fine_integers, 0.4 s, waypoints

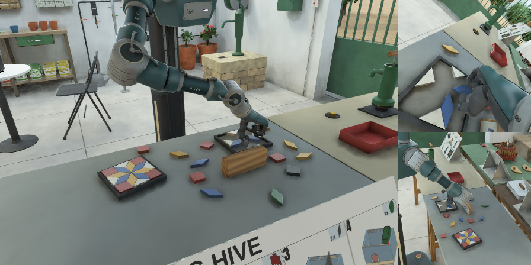R 398 2 827, -1 0 -100, 26 97 0, 13, tips 18 27 107, 17 65 108, 6 45 62, -10 42 56, -22 42 51. Base. Camera 956 -732 1312, -68 59 -45, 67 75 -3
39846,249,82697,-4132,-31018,-16,1288,1755,2731,10674,1742,6506,10794,619,4531,6238,-1008,4211,5610,-2202,4178,5076,0,0,0

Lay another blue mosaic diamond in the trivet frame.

39870,83,81426,-4068,-30956,-48,1341,1748,2637,10670,1743,6614,10795,621,4534,6230,-1003,4132,5607,-2136,4181,5142,-2,-5,1
